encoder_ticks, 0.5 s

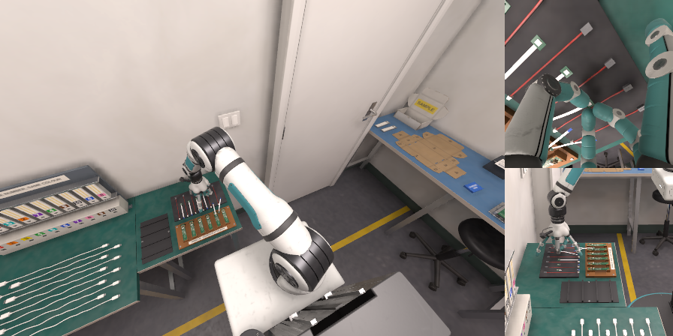R joints -20 62 83 0 35 112, 620 206 827, 0 0 -100, -3 -100 0, 9, tips 0 -12 133, 96 -31 141, 8 11 133, -8 10 133, -98 -31 141. Torso joints 790. Base. Camera 14 158 1731, 58 -26 -78, -40 -92 0
1819,2752,2993,2048,2446,3322,9,0,-12,133,96,-31,141,8,11,133,-8,10,133,-98,-31,141,790,0,0,2048

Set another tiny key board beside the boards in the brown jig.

1809,2635,3084,2048,2469,3062,0,0,-7,130,93,-30,143,5,7,130,-5,6,130,-93,-30,143,790,0,0,2048
